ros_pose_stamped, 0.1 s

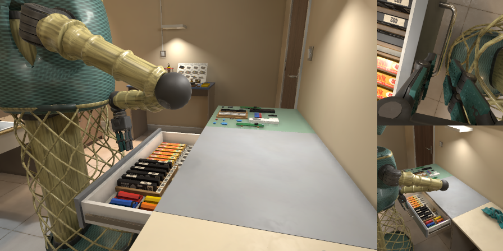R 244 -40 776, 17 -20 -96, -97 16 -20, 24. Base. Camera 659 -1016 1214, -10 94 -31, 99 10 -1
pose: {position: {x: 0.2437, y: -0.0401, z: 0.7764}, orientation: {x: 0.635, y: -0.761, z: 0.133, w: 0.002}}
gripper: {position: 0.0237}
base: {forward: 0.0000, left: 0.0000, turn_left: 0.000}

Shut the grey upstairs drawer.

pose: {position: {x: 0.2417, y: -0.0612, z: 0.7642}, orientation: {x: 0.636, y: -0.760, z: 0.133, w: 0.003}}
base: {forward: -0.0001, left: 0.0000, turn_left: 0.000}
